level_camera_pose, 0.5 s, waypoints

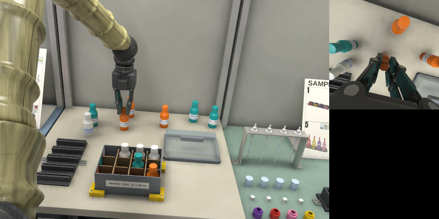R -113 545 1015, 0 100 1, 100 0 -4, 19. Camera 639, 3 47 88, 100 -7 0
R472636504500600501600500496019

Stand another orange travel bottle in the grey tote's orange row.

R471609500500600501600500496000
